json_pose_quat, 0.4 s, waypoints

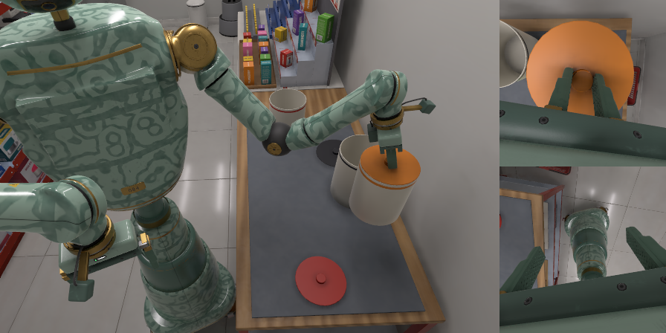R 409 -39 445, 0 0 -100, 0 -100 0, 110. L 365 630 419, 20 27 -94, 81 -59 0, 27. Base. Camera 735 101 982, -64 25 -72, 39 92 -4
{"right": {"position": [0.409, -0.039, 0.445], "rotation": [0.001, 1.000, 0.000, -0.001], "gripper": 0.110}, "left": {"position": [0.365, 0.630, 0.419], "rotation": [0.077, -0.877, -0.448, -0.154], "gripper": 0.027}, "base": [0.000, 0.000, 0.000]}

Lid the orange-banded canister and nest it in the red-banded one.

{"right": {"position": [0.409, -0.040, 0.445], "rotation": [0.000, 1.000, 0.000, -0.001]}, "left": {"position": [0.218, 0.640, 0.459], "rotation": [0.098, -0.809, -0.562, -0.139], "gripper": 0.000}}
